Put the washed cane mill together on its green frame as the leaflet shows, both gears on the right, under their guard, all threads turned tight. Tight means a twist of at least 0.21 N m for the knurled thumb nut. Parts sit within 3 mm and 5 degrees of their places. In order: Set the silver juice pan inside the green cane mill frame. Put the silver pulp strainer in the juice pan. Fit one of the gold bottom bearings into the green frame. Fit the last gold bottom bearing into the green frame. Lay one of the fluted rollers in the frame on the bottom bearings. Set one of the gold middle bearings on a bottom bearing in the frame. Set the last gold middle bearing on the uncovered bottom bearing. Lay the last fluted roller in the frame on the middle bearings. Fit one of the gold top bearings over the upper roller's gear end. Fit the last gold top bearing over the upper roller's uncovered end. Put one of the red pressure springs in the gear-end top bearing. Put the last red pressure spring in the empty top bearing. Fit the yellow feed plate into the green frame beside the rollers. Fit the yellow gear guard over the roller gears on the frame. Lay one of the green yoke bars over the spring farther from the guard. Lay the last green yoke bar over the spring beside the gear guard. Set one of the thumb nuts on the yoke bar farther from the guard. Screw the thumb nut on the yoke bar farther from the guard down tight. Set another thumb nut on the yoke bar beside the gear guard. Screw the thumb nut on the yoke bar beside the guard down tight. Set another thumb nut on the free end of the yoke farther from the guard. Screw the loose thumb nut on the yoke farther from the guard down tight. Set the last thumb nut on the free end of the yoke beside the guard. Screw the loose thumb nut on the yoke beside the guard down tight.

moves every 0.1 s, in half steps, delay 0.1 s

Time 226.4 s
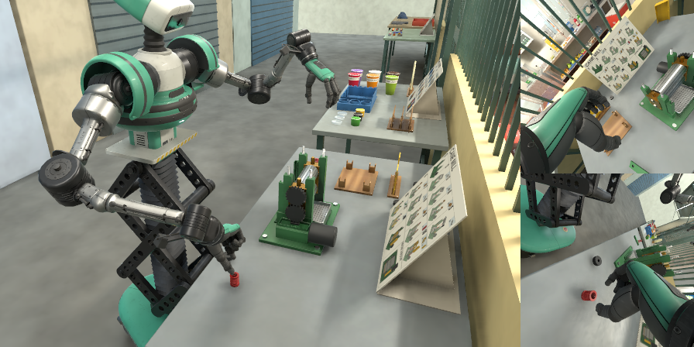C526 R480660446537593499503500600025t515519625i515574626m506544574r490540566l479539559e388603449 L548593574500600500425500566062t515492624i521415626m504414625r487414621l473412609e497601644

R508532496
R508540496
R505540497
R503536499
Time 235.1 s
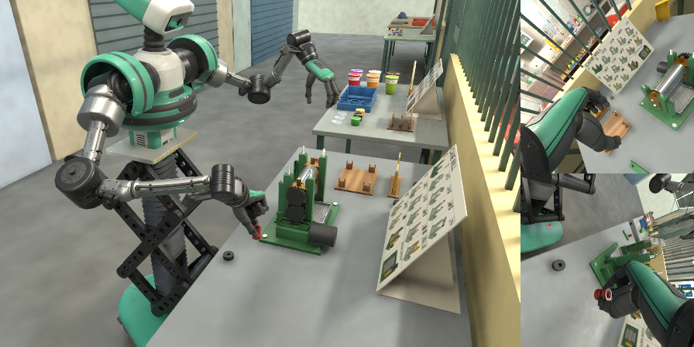C526 R496644462537593495511501599009t515529624i515562626m507545563r490542556l478542551e398605450 L548593574501600500425500566062t515492624i521415626m504414625r487414621l473412609e498601644

R558432561500508500500
R556432565500510500500
R556432567501510498500
R555434569501512498500
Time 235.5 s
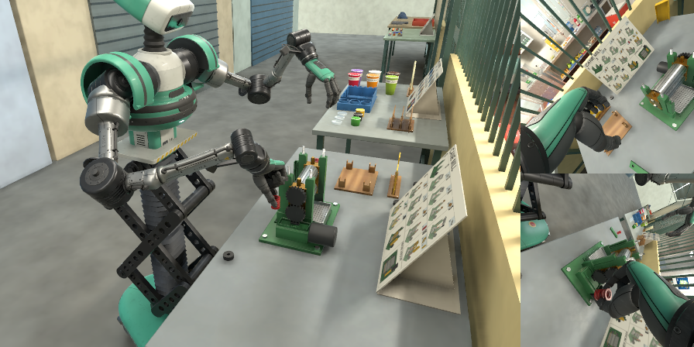C526 R509629476536593493517501599009t515529624i515562626m507545563r490543556l478542551e412606451 L548593574501600500425500566062t515492624i521415626m504414625r487414621l473412609e498601644

R554436573501512498500
R550442578501514498500
R545452580500516500500
R534480568500516500500
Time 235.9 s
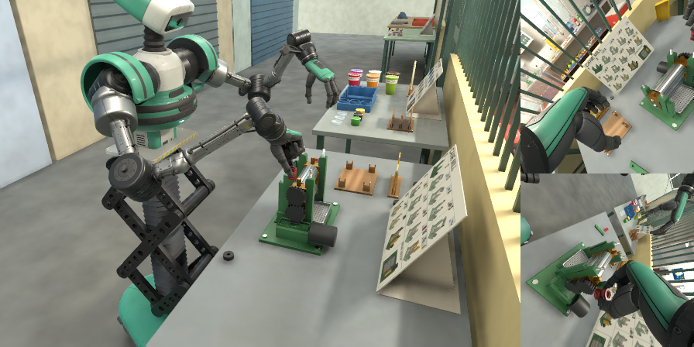C526 R521616491536593490526500597009t515529624i515562626m507545563r490543556l478542551e427604456 L548593574501600500425500566062t515492624i521415626m504414625r487414621l473412609e498601644

R521510549501514498500
R508532526501508498500
R499534508
R498522499
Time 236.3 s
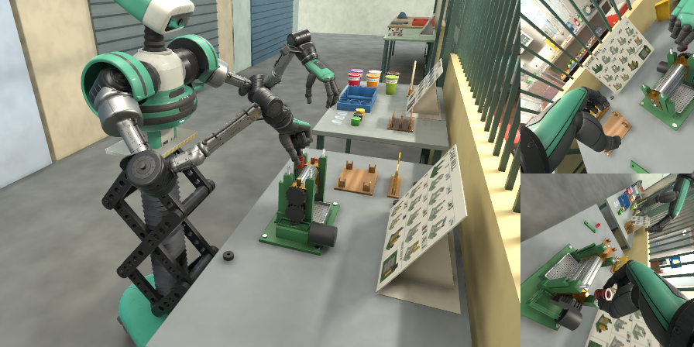C526 R526617502534593487535501594009t515529624i515562626m507545563r490543556l478542551e433606460 L548593574500600500425500566062t515492624i521415626m504414625r487414621l473412609e497601644

R501510498
hold
hold
hold
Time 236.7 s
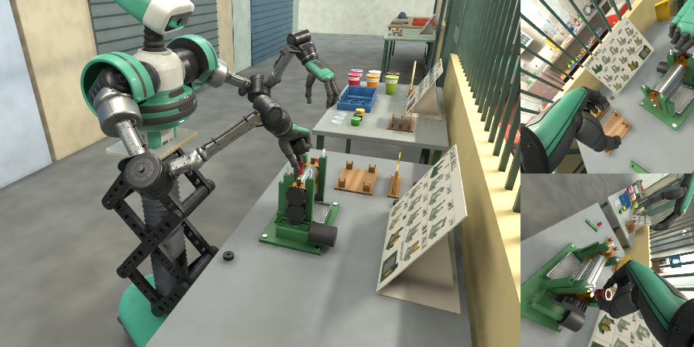C526 R526619502535593487535500594009t515529624i515562626m507545563r490543556l478542551e432607460 L548593574500600500425500566062t515492624i521415626m504414625r487414621l473412609e497601644

hold
R498502499
R498506499
R500510500501500498500
R501512498
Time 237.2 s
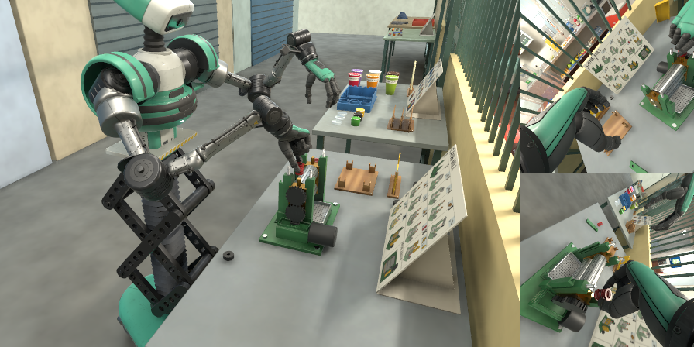C526 R526620502535593487535500594009t515529624i515562626m507545563r490543556l478542551e431607460 L548593574500600500425500566062t515492624i521415626m504414625r487414621l473412609e497601644

R499510497
R498510499
R500510500
R500512500
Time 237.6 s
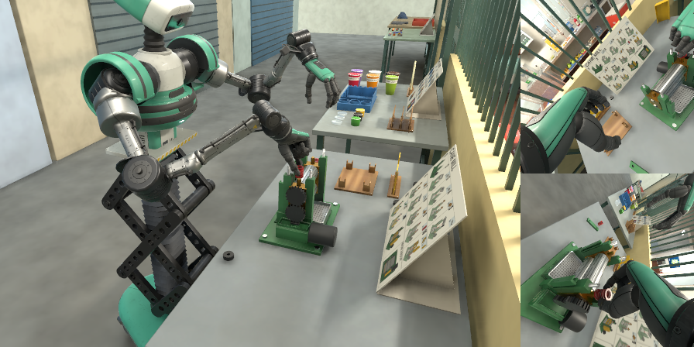C526 R526622502535593487535500594009t515529624i515562626m507545563r490543556l478542551e430608460 L548593574500600500425500566062t515492624i521415626m504414625r487414621l473412609e497601644

R499512502
R500510500
R500510500
R500512500
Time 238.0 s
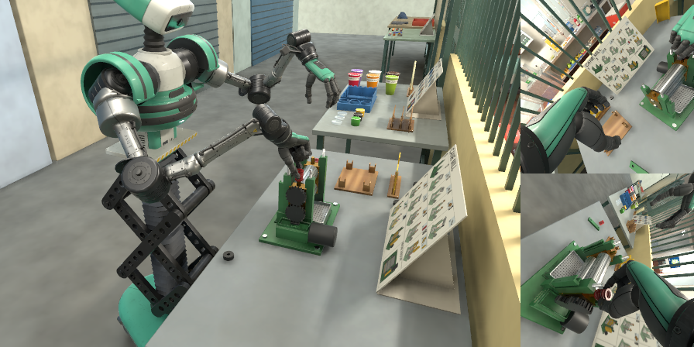C526 R526625502535593487535500594009t515529624i515562626m507545563r490543556l478542551e430609461 L548593574500600500425500566062t515492624i521415626m504414625r487414621l473412609e497601644

R500512500
R500510500
R498510499
R498510499
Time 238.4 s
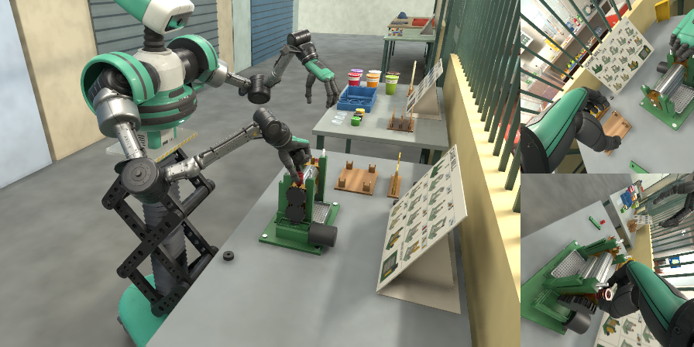C526 R526628502535593487535500594009t515529624i515562626m507545563r490543556l478542551e429610461 L548593574500600500425500566062t515492624i521415626m504414625r487414621l473412609e497601644

R500510500
hold
hold
hold
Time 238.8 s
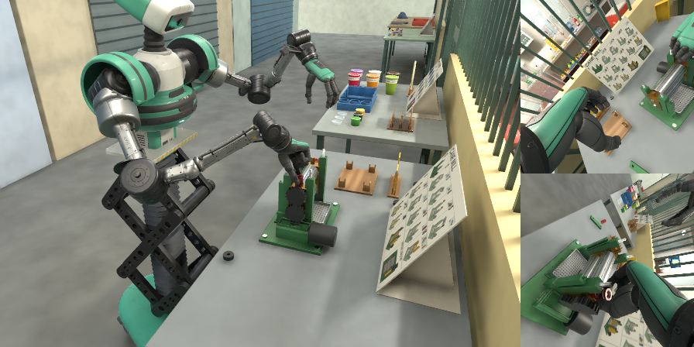C526 R526630502535593487535500594009t515529624i515562626m507545563r490543556l478542551e428610461 L548593574500600500425500566062t515492624i521415626m504414625r487414621l473412609e497601644

R499500502502500501500t500506499i501493498
Rt500501500i500499500
R500498500t500499500i500501500
Rt500499500i500502500
Rt500498500i500502500
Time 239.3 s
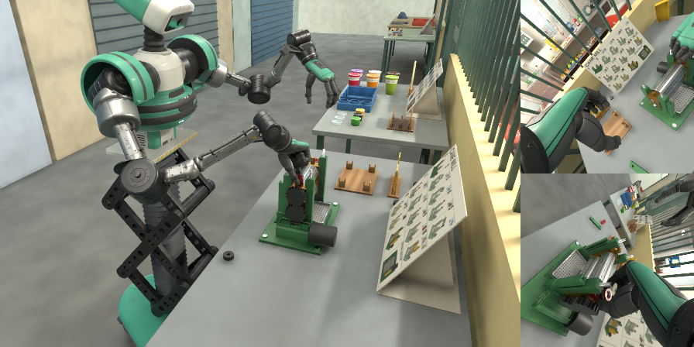C526 R526629502535593488535499594012t515528625i515563626m507545563r490543556l478542551e428611461 L548593574500600500425500566062t515492624i521415626m504414625r487414621l473412609e497601644

R500498500t500498500i499502500
Rt500493500i499508500m500499503r500498502l500499502
Rt500495500r500499504l500499503
Rt500497500m500499507r500498507l501498506
Rm500500505l500499504
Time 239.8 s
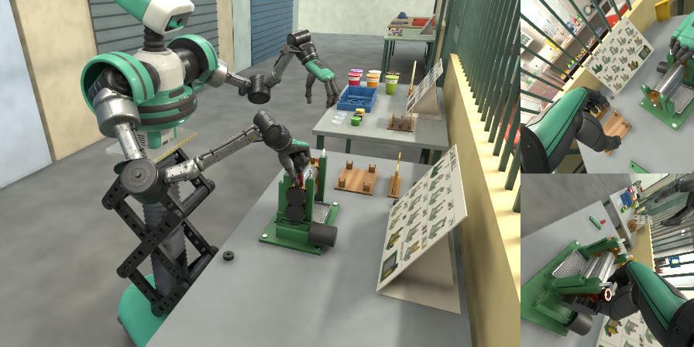C526 R526629502535593488535499594021t515522625i514571626m507544566r490542559l478541553e429610461 L548593574500600500425500566062t515492624i521415626m504414625r487414621l473412609e497601644

Rm500500503r500500504l500500503
Ri501499499m500500502r500500502l500500502 Lt500502500i499497500m500505499r500501500
Rm500500502r500500502 Lt500508501i498490501m500521490r500516496l500506501
Lt500515500i496487500m501535472r501538478l504533495
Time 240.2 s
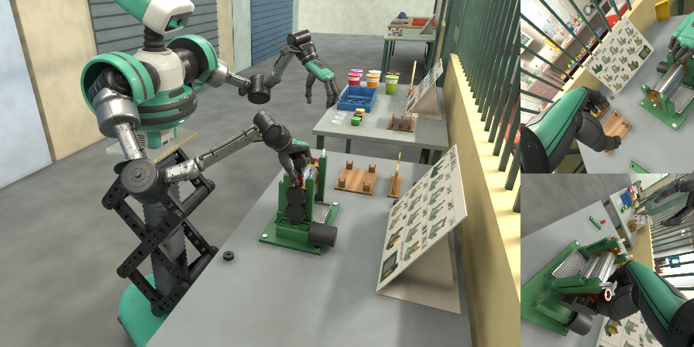C526 R526629502535593488535499594021t515522625i515572626m507544570r490541564l478540557e429610461 L548593574500600500425500566062t515492624i521414626m504415625r487414621l473412609e497601644

Rm500500502r500500502l500500501 Lt500517499i495484498m502534457r502541459l507549474
Rm500500502r500499501 Lt500512498m502520465r503527456l505539455
Rr500499501 Lm501507482r502509470l502516459
Rm500500502l501499501 Lm500502493r501502488
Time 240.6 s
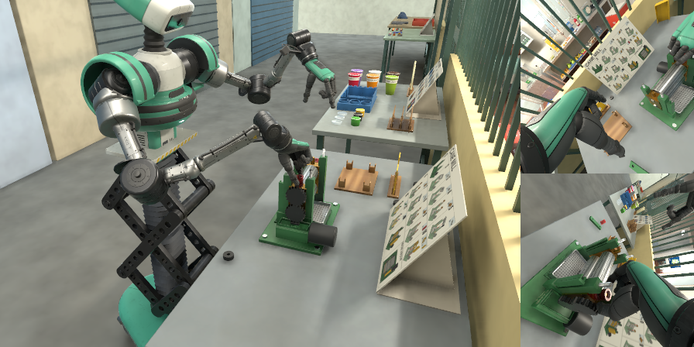C526 R526629502535593488535499594021t515522625i515571625m507544573r490540566l478540559e429610461 L548593574500600500425500566070t515511623i515396624m506456581r490460577l479463575e497601644

Li500499500m500500495l500498493
Lr500500496l501499496
hold
R498496499 L499502502500502500500t500498501i500503501l500500498
